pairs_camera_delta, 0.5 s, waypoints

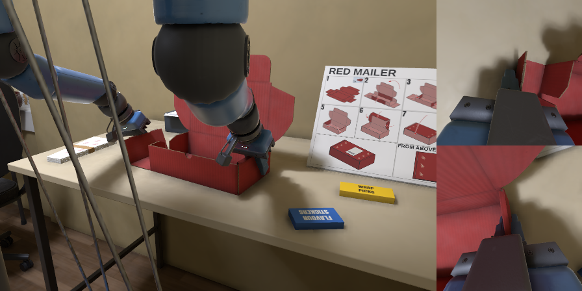R 104 54 796, 31 65 69, 83 16 -53, 12. L -210 1 998, 48 66 58, 81 -8 -58, 0. Base. Camera 325, 0 -95 -30

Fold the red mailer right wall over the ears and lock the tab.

R: position x=+0 y=+2 z=+0 rotation rx=+0.5 ry=+0.0 rz=+0.0 grip=-12 | L: position x=+16 y=-18 z=-18 rotation rx=-0.1 ry=+0.2 rz=+0.2 | base forward=+0 left=+0 turn_left=+0.0
